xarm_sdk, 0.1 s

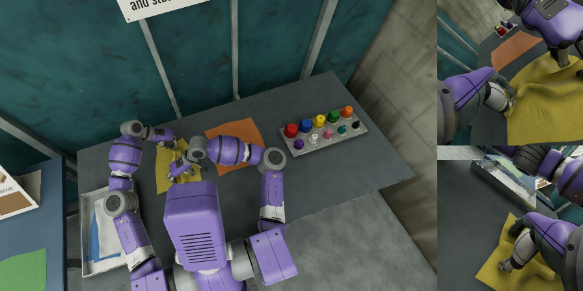R 503 34 19, 0 0 -100, 0 100 0, 68, tips 15 5 124, 24 88 125, 6 88 125, -10 40 66. L 665 54 33, 0 0 -100, 0 100 0, 0, tips 19 -45 121, 23 -59 124, 3 -46 123, -10 -43 56. Base. Camera 91 -78 989, 46 -8 -88, -30 -95 -8
right.set_servo_cartesian([502.6, 34.4, 18.8, -179.8, 0.0, 179.8])
right.set_gripper_position(600)
right.move_thumb(15.2, 5.3, 124.1)
right.move_index(24.1, 87.6, 125.1)
right.move_middle(6.1, 88.5, 125.2)
right.move_ring(-9.8, 40.5, 66.1)
left.set_servo_cartesian([665.4, 54.5, 33.0, 179.9, 0.0, 179.7])
left.set_gripper_position(0)
left.move_thumb(18.5, -44.9, 121.2)
left.move_index(22.8, -58.9, 123.9)
left.move_middle(3.1, -46.2, 123.3)
left.move_ring(-10.0, -43.4, 55.6)
base.move(0.0, 0.0, 0.0)

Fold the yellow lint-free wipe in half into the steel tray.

right.set_servo_cartesian([502.6, 34.3, 15.5, -179.8, 0.0, 179.8])
right.set_gripper_position(602)
right.move_thumb(15.3, 5.9, 124.6)
right.move_index(24.1, 87.8, 125.1)
right.move_middle(6.1, 88.7, 125.2)
right.move_ring(-9.8, 40.7, 65.7)
left.set_servo_cartesian([665.3, 54.2, 33.4, 179.9, 0.0, 179.7])
left.move_thumb(17.3, -57.7, 115.2)
left.move_index(21.9, -53.1, 121.7)
left.move_middle(5.6, -39.5, 119.0)
left.move_ring(-10.0, -42.9, 55.8)
base.move(0.0, -0.1, 0.0)
